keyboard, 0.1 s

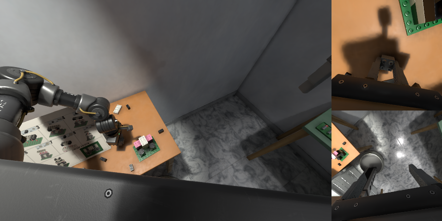R 381 217 213, 0 100 0, 100 0 8, 110. L -260 720 269, 0 100 0, -5 0 -100, 30. Camera 738, 0 83 55, 100 0 0

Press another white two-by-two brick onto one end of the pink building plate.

L> d2 r11 x30
